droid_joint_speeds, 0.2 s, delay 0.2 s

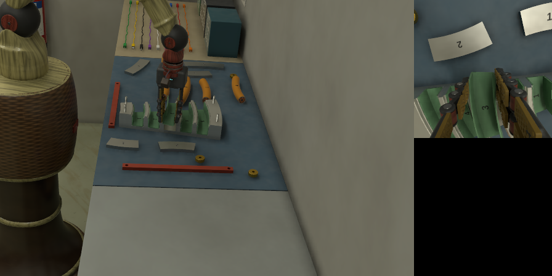R joints 10 13 34 99 7 35 -99, 534 -69 88, 0 7 -100, -99 12 1, 38. Torso joints 274. Base. Camera 641 -1599 935, 1 86 -51, 99 4 10

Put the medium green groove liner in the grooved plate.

[-0.01, 0.07, 0.04, -0.03, 0.01, -0.08, -0.06, 0.79, 0.000, 0.000, 0.000, 0.00]
